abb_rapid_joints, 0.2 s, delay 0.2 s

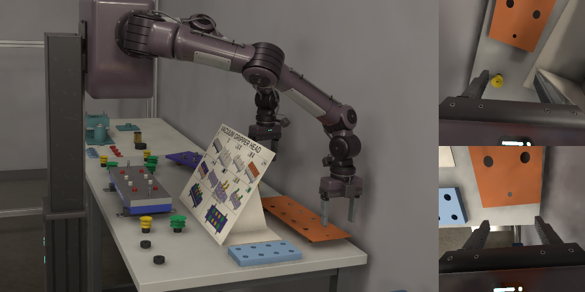R joints 80 30 -125 43 -55 21 20, 595 -367 92, 0 0 -100, 100 4 0, 80. L joints 93 6 -126 65 -57 17 80, 562 64 154, 0 0 -100, -96 -29 0, 80. Torso joints 926. Base. Camera -254 -1620 640, 35 91 -23, 94 -35 4
T_ROB_R: MoveAbsJ [80.3,29.5,-124.5,42.9,-55.1,20.7,20.5], vmax, fine, tool0;
T_ROB_R: g_MoveTo 79.8;
T_ROB_L: MoveAbsJ [92.6,6.2,-126.4,65.0,-57.1,16.8,79.7], vmax, fine, tool0;
T_ROB_L: g_MoveTo 80.0;
Set_torso [925.9];
Set_base [0.0,0.0,0.0];

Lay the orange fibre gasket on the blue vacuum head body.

T_ROB_R: MoveAbsJ [78.8,29.0,-123.5,41.3,-54.8,20.2,19.9], vmax, fine, tool0;
T_ROB_L: MoveAbsJ [80.6,-2.0,-125.9,45.4,-56.4,16.8,58.6], vmax, fine, tool0;
Set_base [0.1,-0.1,0.0];
